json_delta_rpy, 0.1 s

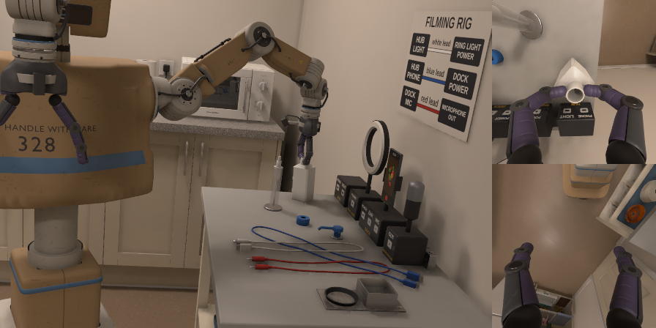R 392 -120 296, 0 0 -100, 0 100 0, 126, tips 0 -74 146, 0 74 147. L -36 754 121, 0 0 -100, -91 41 0, 22, tips 0 21 130, 0 -18 130. Base. Camera 1217 -270 533, -81 53 -26, 52 85 11

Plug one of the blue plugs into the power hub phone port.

{"left": {"grip": 0.06, "index": {"index_x": 0.0, "index_y": -1.0, "index_z": -0.1}}}
